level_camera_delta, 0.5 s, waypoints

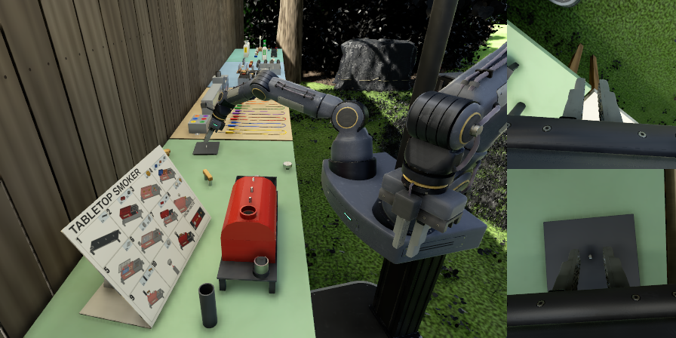R -234 619 1437, -50 87 -1, -1 0 100, 28. L 257 377 413, 0 100 0, 55 0 -84, 16. Base. Camera 675, 0 48 88, 100 1 0

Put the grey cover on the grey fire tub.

R499529497500500500500 L500500500 B500500500
